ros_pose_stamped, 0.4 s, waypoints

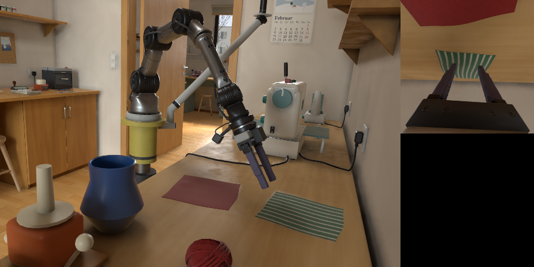R 574 202 61, 41 33 -85, -62 79 0, 53. Camera 1186 -254 341, -90 38 -22, 37 92 6
pose: {position: {x: 0.5737, y: 0.2015, z: 0.0610}, orientation: {x: -0.314, y: 0.909, z: 0.091, w: 0.259}}
gripper: {position: 0.0530}

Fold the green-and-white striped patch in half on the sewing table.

pose: {position: {x: 0.5777, y: 0.2028, z: 0.0482}, orientation: {x: -0.319, y: 0.909, z: 0.089, w: 0.255}}
